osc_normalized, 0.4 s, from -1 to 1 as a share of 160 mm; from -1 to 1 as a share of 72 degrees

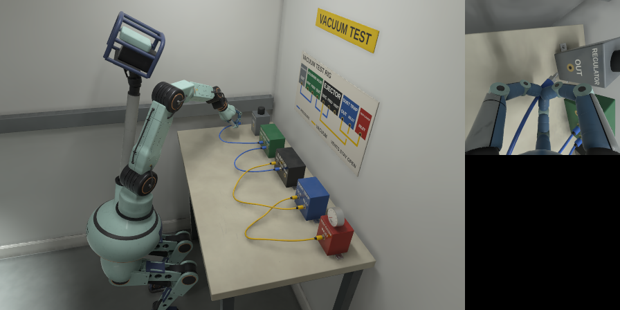R 510 357 71, 57 18 -80, 65 -70 30, 1, tips 0 -10 133, 4 3 129, -9 7 133. Base. Camera 75 -1175 911, 22 81 -55, 97 -25 2

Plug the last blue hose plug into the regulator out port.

[0.202, 0.055, -0.088, 0.009, -0.082, -0.270, 1.00, 0.000, 0.000, 0.000, 0.000, 0.000, 0.000, 0.000, 0.000, 0.000, 0.000, 0.000, 0.000]
